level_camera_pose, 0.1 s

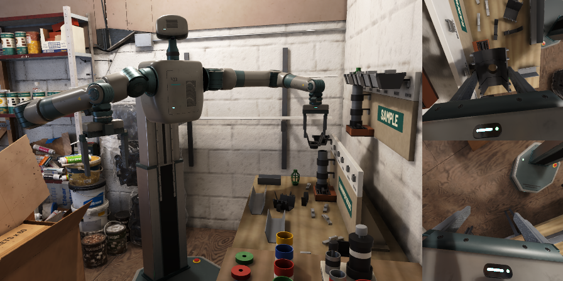R -370 298 1131, 0 100 0, 74 0 67, 128. L 538 317 1756, -1 100 0, -97 -1 24, 85. Base. Camera 640, -1 18 98, 100 3 0
R407575533500600500574500567128 L635579689499600500403499524085 B500500500

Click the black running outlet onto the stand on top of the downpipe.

L642580687500600500403500523075
